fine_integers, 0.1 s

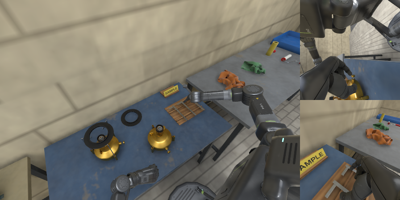R 548 -439 89, 46 5 -89, 3 -100 -4, 45, tips 15 5 124, 15 88 126, 6 43 74, -10 40 66, -21 39 60. L 359 138 99, 38 -60 -71, 81 58 -6, 15, tips 15 -26 124, 15 -67 125, 6 -43 74, -10 -40 66, -21 -39 60. Base. Camera 161 281 939, 52 -43 -74, -68 -73 -5
54773,-43933,8858,-30131,-341,-7289,4547,1535,529,12435,1523,8831,12565,634,4323,7375,-983,4015,6579,-2128,3869,5953,35871,13764,9871,10761,21655,-5247,1466,1546,-2562,12416,1515,-6730,12520,613,-4325,7412,-973,-4024,6628,-2112,-3869,5994,0,0,0

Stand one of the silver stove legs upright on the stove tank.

55447,-47874,7475,-30858,2369,-7001,4536,1530,534,12436,1547,8837,12563,635,4323,7385,-987,4005,6574,-2052,3882,5879,35865,13779,9863,10768,21651,-5233,1469,1566,-2625,12439,1509,-6656,12509,612,-4305,7386,-982,-4070,6539,-2086,-3862,5999,14,16,2
